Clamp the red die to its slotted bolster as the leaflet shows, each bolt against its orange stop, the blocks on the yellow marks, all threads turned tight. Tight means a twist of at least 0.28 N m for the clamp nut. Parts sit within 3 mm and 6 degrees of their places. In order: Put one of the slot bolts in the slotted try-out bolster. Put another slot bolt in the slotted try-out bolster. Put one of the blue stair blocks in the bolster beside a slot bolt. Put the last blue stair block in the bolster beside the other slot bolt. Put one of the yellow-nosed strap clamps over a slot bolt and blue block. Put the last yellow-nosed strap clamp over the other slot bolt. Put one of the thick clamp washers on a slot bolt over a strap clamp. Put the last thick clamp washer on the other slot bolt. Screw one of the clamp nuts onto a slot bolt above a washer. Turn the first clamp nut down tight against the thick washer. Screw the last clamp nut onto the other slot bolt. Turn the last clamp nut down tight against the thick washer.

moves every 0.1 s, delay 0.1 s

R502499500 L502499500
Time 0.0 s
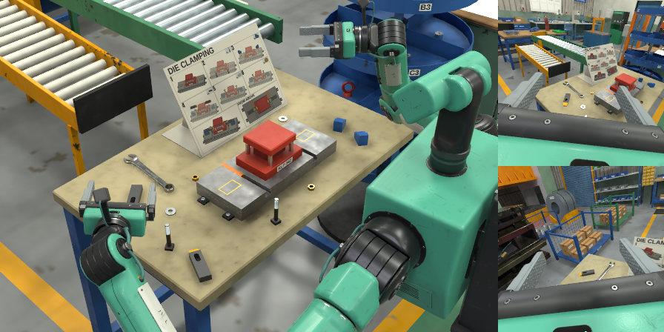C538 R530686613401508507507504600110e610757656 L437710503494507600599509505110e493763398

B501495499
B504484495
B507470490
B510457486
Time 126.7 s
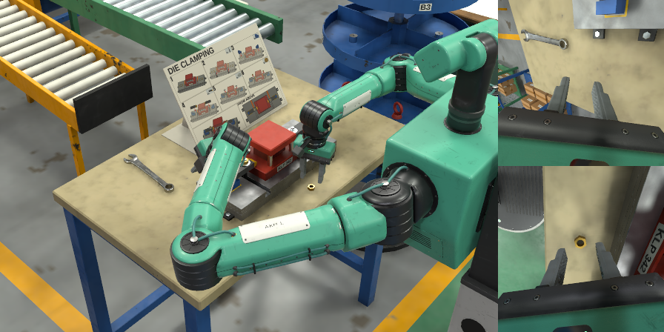C538 R545802622500600500409500541044e614749685 L465775590456582536545555430034e477735478

hold
R501505500
R501512499500500499500
R502517499
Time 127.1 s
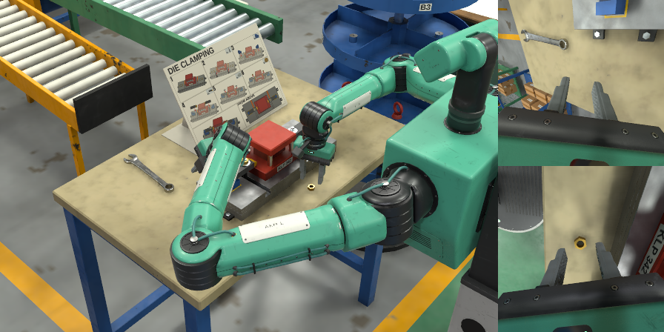C538 R545805622500600500409500541044e614750684 L465775590456582536545555430034e477735478

R501517500
R501512500501499500500
R502507499
R502502499500500500500
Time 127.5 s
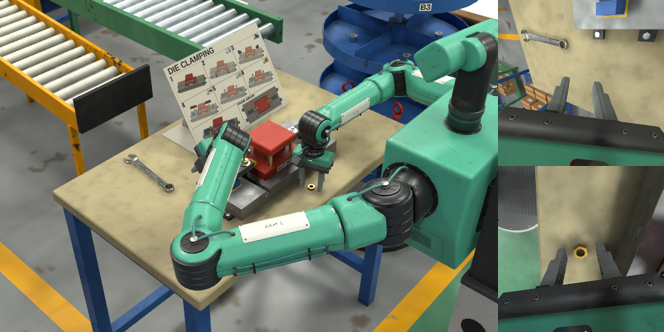C538 R545811621501600501408501540044e614753684 L465775590456582536545555430034e477735478

R501500500
hold
R501499500500500500460
R501499500500500500460
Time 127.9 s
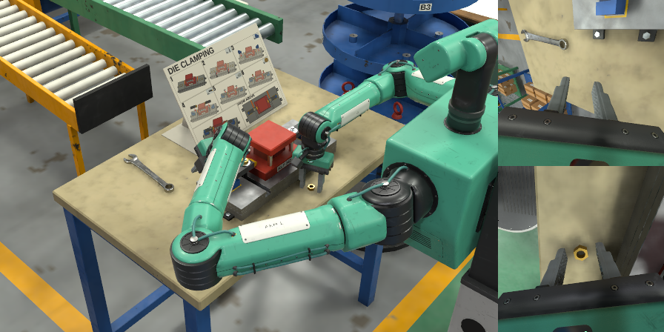C538 R545811621501600501408501540031e614753683 L465775590456582536545555430034e477735478

R501499500500500500460
R502499500500500500480
hold
hold
R501499500
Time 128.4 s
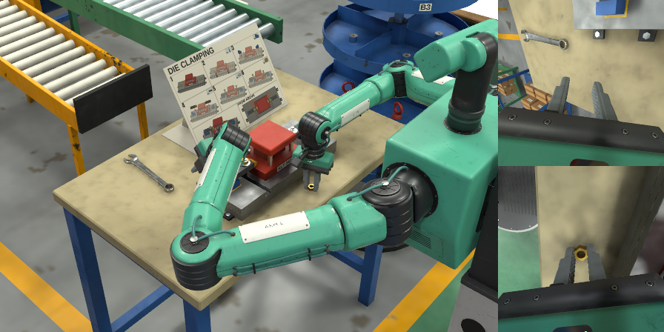C538 R545811622501600501408501540018e614753684 L465775590456582536545555430034e477735478

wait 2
R502495501
R503490502500498501500
R507479505500493501500
R512469509500486500500
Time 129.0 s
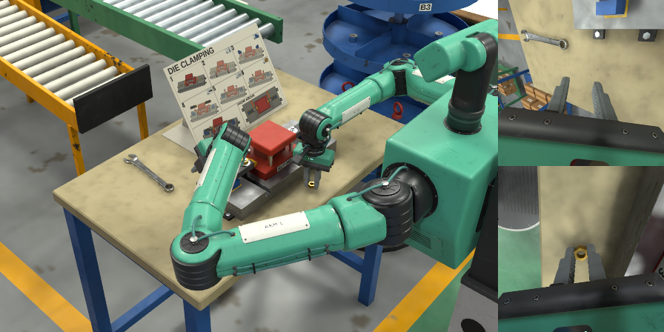C538 R547805623500600501406500533018e615750685 L465775590456582536545555430034e477735478

R514463516500479499500 L502498500
R513462522499474499500
R508463528499471500500
R501465533500470500500
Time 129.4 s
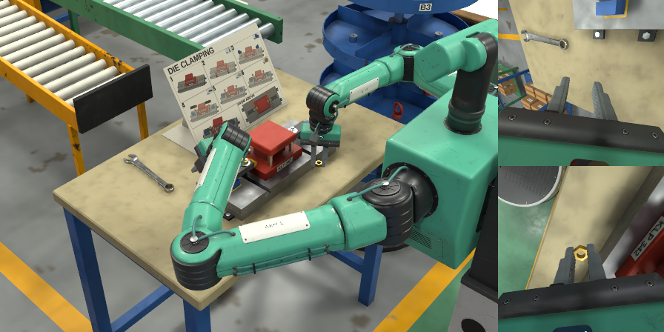C538 R550788634501600500400501494018e623740690 L465775590456582536545555430034e477735478

R493470536500470500500
R486475537500470500500
R481481538500470500500
R476486537500471500500
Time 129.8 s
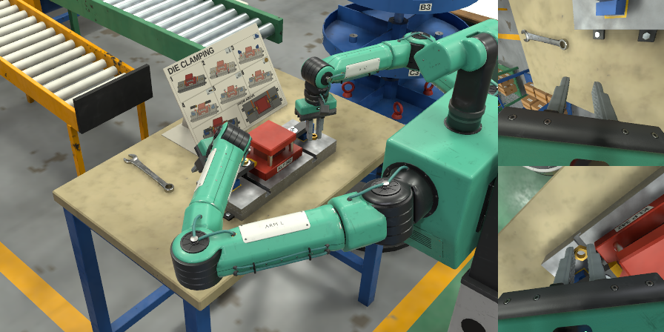C538 R544779648502600500411501455018e626733692 L465775590456582536545555430034e477735478

R474495534500473500500
R475503530501476500500
R482508521501483501500
R490509512501490501500
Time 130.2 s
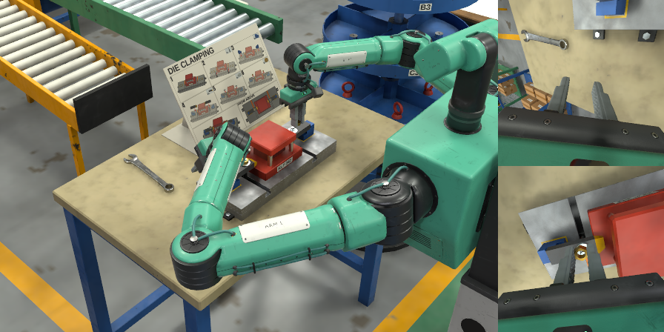C538 R533780662502600500432501427018e621732690 L465775590456582536545555430034e477735478

R496506505
hold
R501500499500500500500
hold
hold
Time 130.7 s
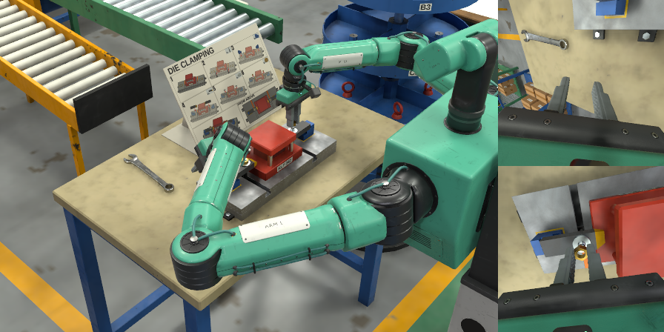C538 R532782662502600500434502425018e620733690 L465775590456582536545555430034e477735478

R501501500
R501503499
R501505499500500501500
R501506499
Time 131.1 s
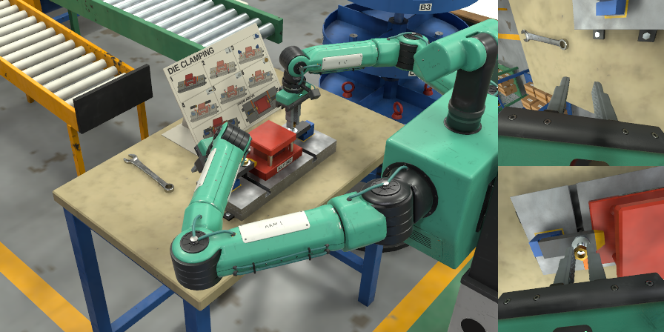C538 R532784662501600500434501425018e621734690 L465775590456582536545555430034e477735478

R502506500
R502505500
R501504500
R501503499500504500500
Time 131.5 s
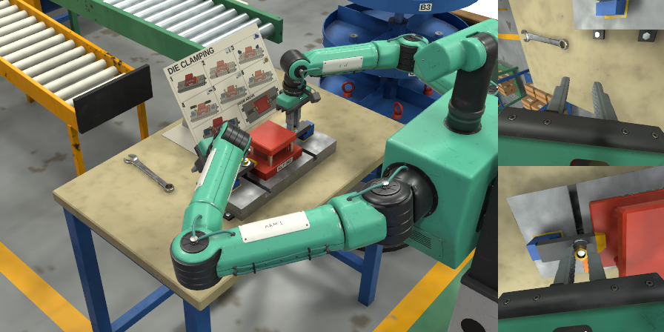C538 R532786662501600500434501425018e621735690 L465775590456582536545555430034e477735478

R501502499500523500500
R501502500500542500500
R501502500500551500500
R501502500500553500500
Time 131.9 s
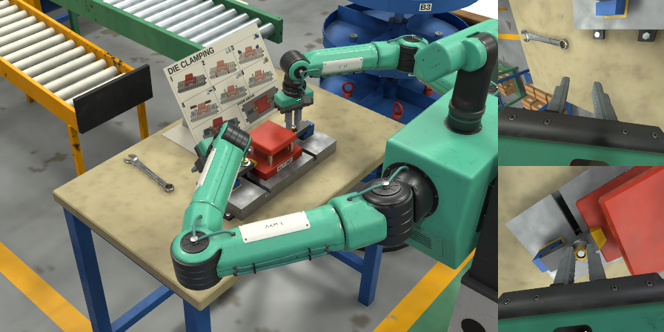C538 R532786662501600501405502468018e621736690 L465775590456582536545555430034e477735478

R501502500500553501500
R501502500500553501500
R501502500500553500500e498502499
R501502500500553500500
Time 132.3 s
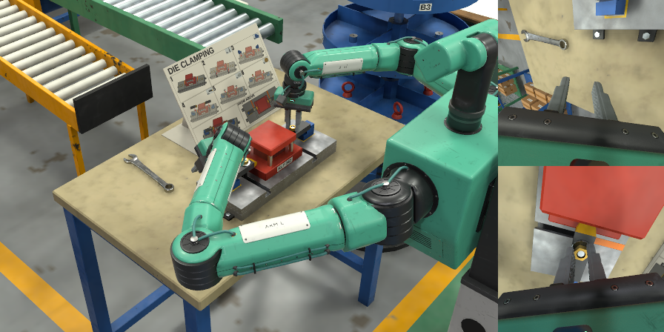C538 R532786662501600500416501554018e621737690 L465775590456582536545555430034e477735478

R502501500500553500500
R502501500500553500500
R502501500500553500500
R502501500500553500500
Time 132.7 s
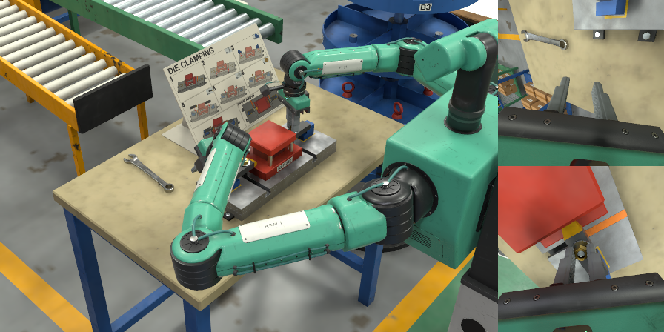C538 R532786662501600500480500598018e621738690 L465775590456582536545555430034e477735478

R502501500500553500500
R502501500500554500500
R501501500500554500500
R501501500500553500500
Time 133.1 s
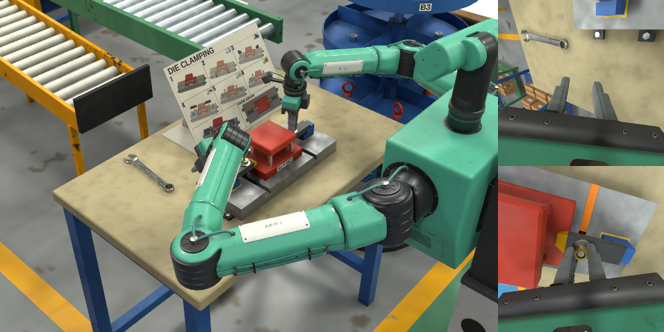C538 R532786662500600500557500582018e621740689 L465775590456582536545555430034e477735478

R502501500500553499500
R502501499500553500500
R501501499500553500500
R501501499500553500500
